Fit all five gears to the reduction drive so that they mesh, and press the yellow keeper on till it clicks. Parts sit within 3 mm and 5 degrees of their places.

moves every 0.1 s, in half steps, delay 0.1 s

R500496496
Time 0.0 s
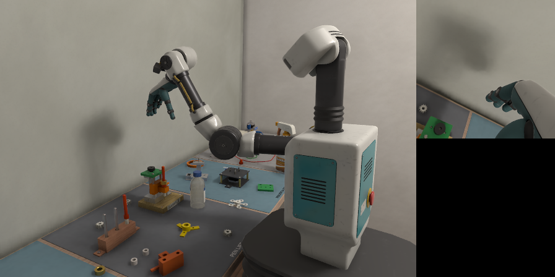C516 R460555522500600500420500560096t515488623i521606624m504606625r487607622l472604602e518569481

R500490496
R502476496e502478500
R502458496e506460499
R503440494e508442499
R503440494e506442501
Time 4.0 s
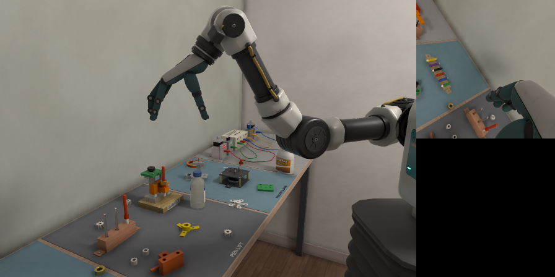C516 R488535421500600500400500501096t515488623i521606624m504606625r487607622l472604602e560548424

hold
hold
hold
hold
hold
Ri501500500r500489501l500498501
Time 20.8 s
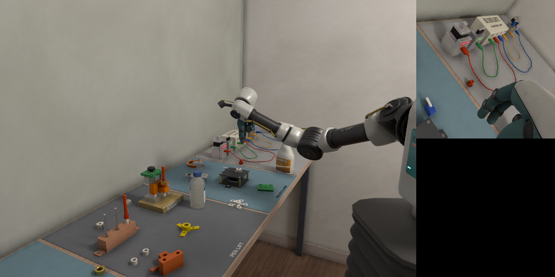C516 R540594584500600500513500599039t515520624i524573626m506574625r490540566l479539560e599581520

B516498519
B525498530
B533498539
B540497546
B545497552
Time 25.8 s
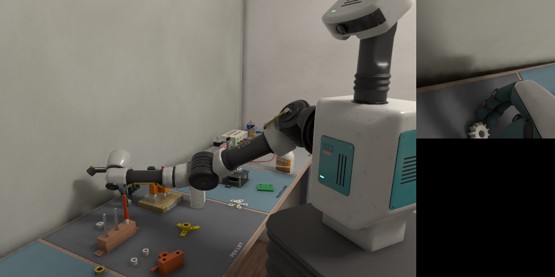C516 R423640524509600502486500599039t515520624i524573626m506574625r490540566l479539560e501590474

Rt500505500i500494500m500496500
hold
Rt500505500i500494500m500496501
Rt500504500i500494500m500496500
Rt500504500i500494500m500495500
Rt500499500i500499500m500495500
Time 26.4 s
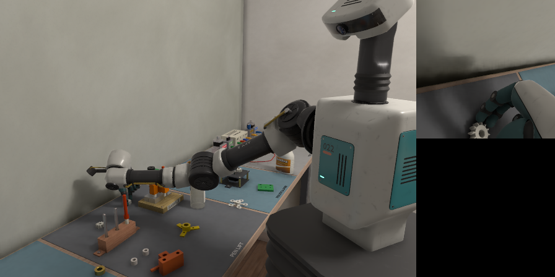C516 R423640524509600502486500599027t515525625i524566626m506569625r490540566l479539560e501590474

Rt500499500m500495500
Ri499500499m500495500
Rm500495500
Rt500506499i499496499m500499499l500500499
Rt501511498i500495499m500499499r500500497l501500497
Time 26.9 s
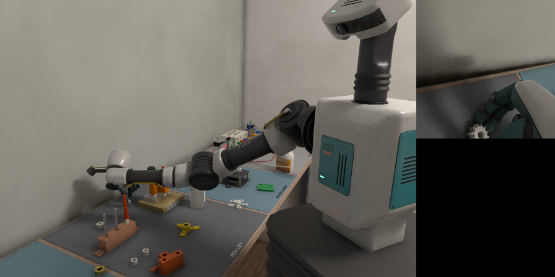C516 R423640524509600502486500599025t515524625i524565625m506562626r490540566l479539560e501590474

hold
Ri500495499m500497499r500500497l501501497
Rt500507498i499495499r500500497l501500497
Rr500500497l500500498
Rr500500497l500500498
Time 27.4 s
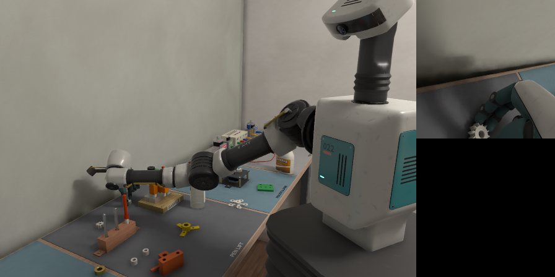C516 R423640524509600502486500599022t515526624i524564625m506563625r490540561l479539556e501590474

hold
R504492498
R502472496r500501499l500501499
R499446494500498502500
R495418492500496504500
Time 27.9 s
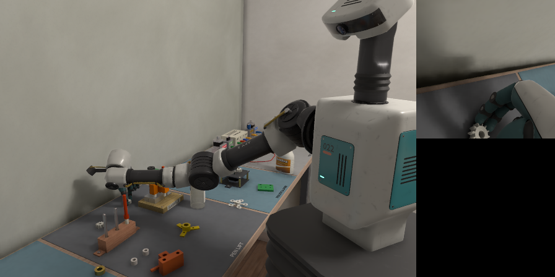C516 R423638524509600502486500599022t515526624i524564625m506563625r490540559l479540554e501590474

R495400490497492506500t501507499r499501499l500501499
R493388487497490506500
R495384486497488506500
R495384484499488506500
R497388484499490506500
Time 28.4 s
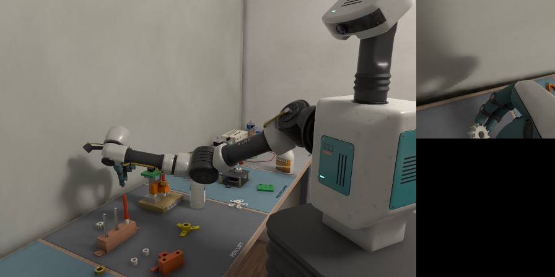C516 R421616521505600501479500598022t515526624i524564625m506563625r490541558l478541553e501586479

R504398480499490506500
R510416479497492506500
R512450483
R507478493
hold
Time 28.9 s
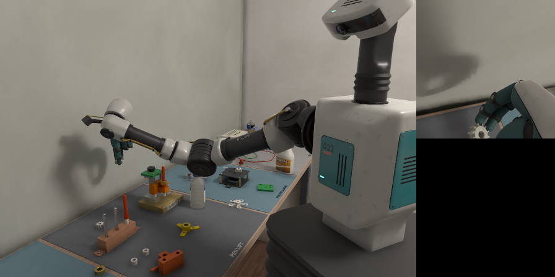C516 R421594517500600500472500596022t515526624i524564625m506563625r490541558l478541553e500582482

hold
hold
hold
B500500499
B497501493
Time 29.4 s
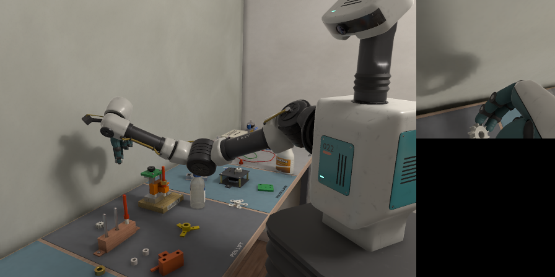C516 R421594517500600500472500596022t515526624i524564625m506563625r490541558l478541553e500582482

B492502480
B487504465
R512492503 B482505450
B478506439
B474507430
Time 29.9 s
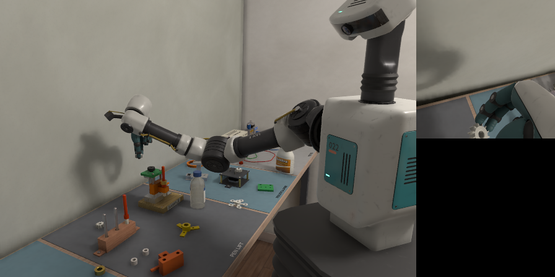C516 R440594536500600500483500599022t515526624i524564625m506563625r490541558l478541553e513582491

B473509426
B472509423
B472509423
B474508428
B476508435
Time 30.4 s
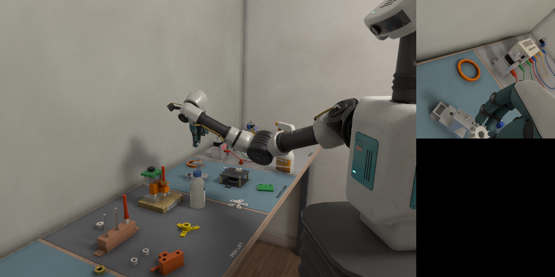C516 R495594570500600500510500600022t515526624i524564625m506563625r490541558l478541553e552582508

B480506444
B484504457
B490503472
B495501487
hold
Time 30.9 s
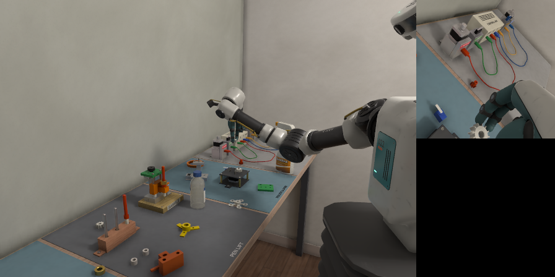C516 R532594584500600500525500597022t515526624i524564625m506563625r490541558l478541553e581582513

hold
hold
hold
hold
R491526483500490498500
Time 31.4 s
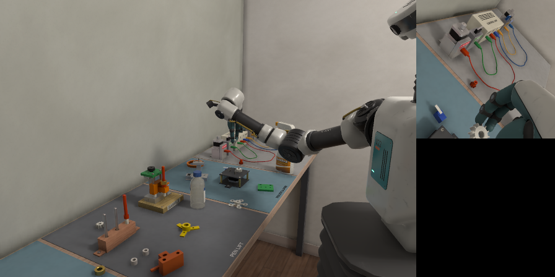C516 R531594584500600500525500597022t515526624i524564625m506563625r490541558l478541553e581582514

R478562474503480494500
R476596472503470492500
R485600483503470494500
R497592492501474494500i499494499r500501499
R500570496500480496500m500498499
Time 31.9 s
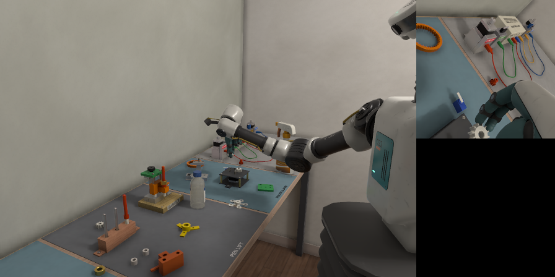C516 R527613580505600502507498600022t515526624i524564625m506563625r490542558l478541553e586590511

R502538496500488498500
R500512496i499495498
hold
hold
hold
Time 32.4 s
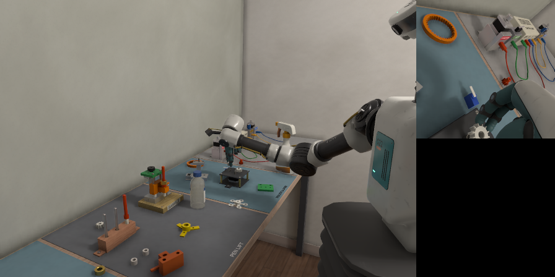C516 R527620580506600502500498600022t515526624i524563625m506563625r490542557l478541552e590593510

R502500500
R502506500500498502500
R502512498
R502516498
R500516498
R500518496
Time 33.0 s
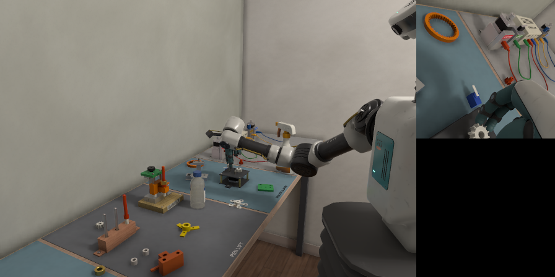C516 R527623580505600502499498600022t515526624i524563625m506563625r490542557l478541552e591594510

R502518496
R502516496
R502508498
hold
hold
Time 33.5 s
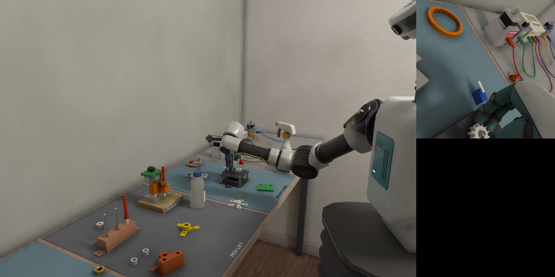C516 R527628580505600502499498600022t515526624i524563625m506563625r490542557l478541552e591596509

hold
Rt500504499i499498499m500499499
Rt500499500i500499500m500499500
Rt500498500i500502500m500502500
Rt500496500i500504500m500505500
Rt500493500i500510500m500511500r500500502l500500502
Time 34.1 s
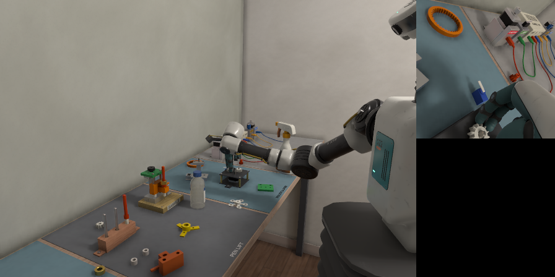C516 R527628580505600502499498600027t515523625i524566625m506565625r490542557l478541552e591596509

Rt500495500l500500503
Rt500498500i500505500r500498506l500500503
Rt500501500l501498503
Rr500499504l501498503
Rr500500502l501499503
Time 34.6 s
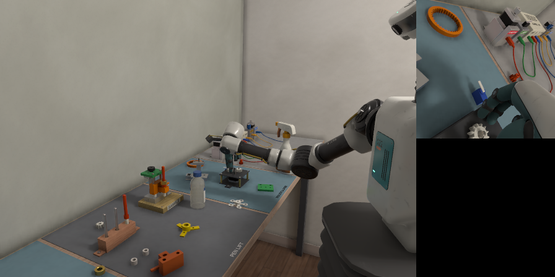C516 R527628580505600502499498600039t515519625i524574625m506574625r490540563l478540557e591596509

R502480498r500500502
R502450498500498500500r500500502l500500502
R500418496500488502500
R497398492500476502500
R493390487498468502500
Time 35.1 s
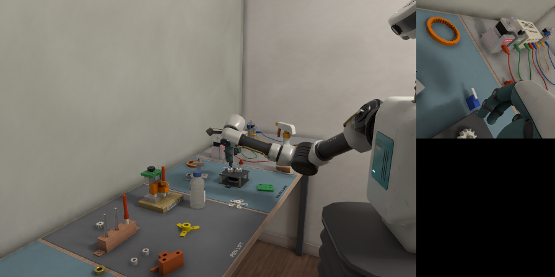C516 R527618580505600502494498600039t515520625i524573625m506574625r490540566l478539560e592593511

R486388481498464502500
R473398470498464502500
R458412456498464502500
R441434443498464502500
R428460430498464502500
